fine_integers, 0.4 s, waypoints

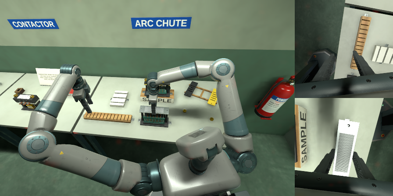R 492 92 154, 0 0 -100, -95 31 0, 57. L 498 483 278, 0 0 -100, 100 0 0, 60. Base. Camera -109 203 923, 68 -8 -73, -18 -98 -6
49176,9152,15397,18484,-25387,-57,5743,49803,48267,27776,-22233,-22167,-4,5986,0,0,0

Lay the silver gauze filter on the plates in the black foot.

49175,9147,14970,18473,-25414,-70,4749,49790,48283,27772,-22231,-22165,-11,5986,4,1,2
